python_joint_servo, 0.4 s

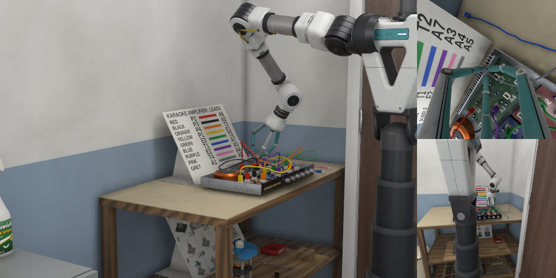R joints 131 70 97 111 -51 -58 50, -67 -698 907, 14 -49 -86, -24 82 -51, 16, tips 0 -17 199, 12 5 198, -11 5 198. Torso joints 493. Base. Camera 1673 1066 1345, -64 -76 -15, -76 64 0
arm.servo_j([2.282, 1.216, 1.692, 1.931, -0.898, -1.018, 0.872])
arm.gripper.move(0.016)
arm.move_thumb(0.000, -0.017, 0.199)
arm.move_index(0.012, 0.005, 0.198)
arm.move_middle(-0.011, 0.005, 0.198)
torso.move(0.493)
base.move(0.000, 0.000, 0.000)

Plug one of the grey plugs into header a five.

arm.servo_j([2.304, 1.388, 1.724, 1.986, -0.639, -1.329, 0.586])
arm.gripper.move(0.001)
arm.move_thumb(0.000, -0.015, 0.199)
arm.move_index(0.009, 0.005, 0.198)
arm.move_middle(-0.009, 0.005, 0.198)
